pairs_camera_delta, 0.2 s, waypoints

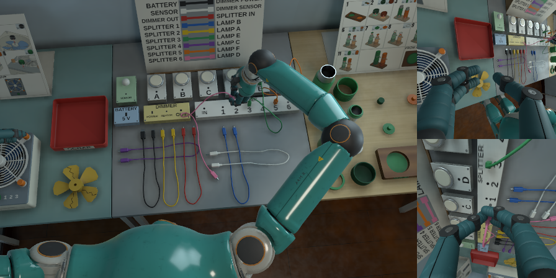R 82 -142 1279, -26 26 93, 20 96 -21, 0, tips 0 -6 144, 12 0 143, -12 13 147. L -521 -11 1073, 44 -3 90, 89 -9 -44, 20, tips 0 19 145, 12 -18 147, -12 -19 147. Base. Camera 1270, 0 -37 -93

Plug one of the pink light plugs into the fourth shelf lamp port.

R: position x=+19 y=-62 z=+62 rotation rx=-2.2 ry=-14.7 rz=+9.4 thumb thumb_x=+0 thumb_y=+20 thumb_z=-11 index index_x=+0 index_y=-10 index_z=-5 middle middle_x=+0 middle_y=-25 middle_z=-12 | L: position x=+0 y=+0 z=+1 grip=-1 thumb thumb_x=+0 thumb_y=+0 thumb_z=+0 index index_x=+0 index_y=+0 index_z=+0 middle middle_x=+0 middle_y=+0 middle_z=+0 | base forward=+0 left=-1 turn_left=+0.0
